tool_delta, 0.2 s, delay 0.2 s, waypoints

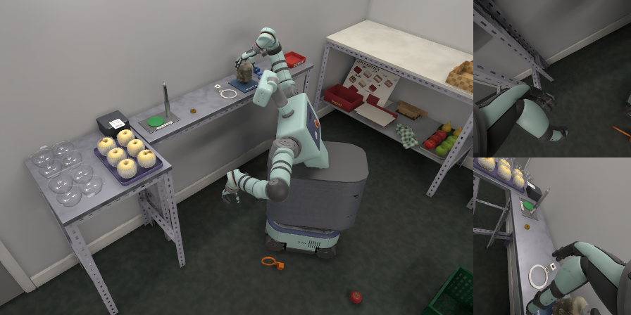R 63 887 1673, 1 100 0, -99 1 17, 81, tips 13 -10 103, 18 89 104, 3 90 105. L 1 1342 1153, 37 92 -10, 83 -38 -41, 40, tips 13 -13 104, 18 -66 105, 4 -66 105. Base. Camera 1947, 1 67 74, 100 -1 0

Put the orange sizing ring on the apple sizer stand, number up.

R500500500500500500500 L506498571503512468499t500501501i500500500m500500501 B500500500
